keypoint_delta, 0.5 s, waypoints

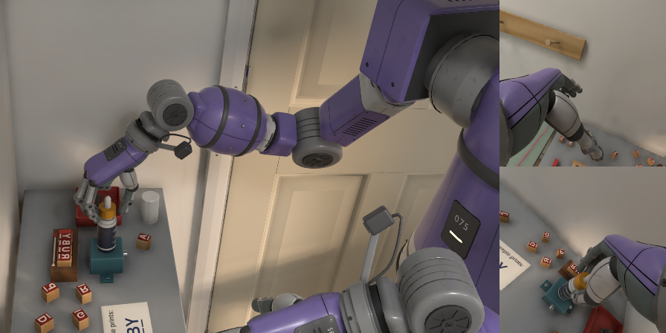R -143 752 895, 1 100 2, -91 1 -42, 33, tips 15 22 124, 23 71 126, 7 71 125, -10 40 66. L 47 528 458, -56 65 51, 70 5 71, 96, tips 15 12 123, 21 -106 124, 4 -106 125, -13 -107 122. Base. Camera 884, 8 57 82, 99 -14 0

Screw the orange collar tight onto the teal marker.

R498498505475500516520499478t500500500m500500500r500500500 L500500500 B500500500
